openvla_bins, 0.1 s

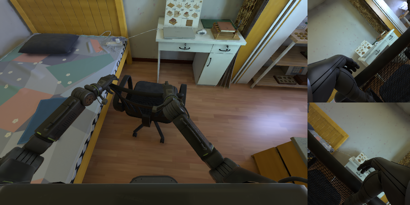R 61 -52 669, -2 7 100, -3 -100 7, 70, tips 13 -2 105, 20 81 105, 6 81 105, -9 34 56, -18 33 50. L -225 -94 700, 21 11 97, -34 94 -3, 70, tips 13 2 105, 17 -81 105, 3 -81 105, -11 -81 102, -23 -79 90. Base. Head 0 54. Camera 1454, 0 -58 -81

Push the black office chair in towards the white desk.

128 128 129 128 128 128 222 128 128 128 128 128 128 128 128 128 128 128 128 128 128 128 128 128 129 128 128 128 222 128 128 128 128 128 128 128 128 128 128 128 128 128 128 128 128 128 128 128 128
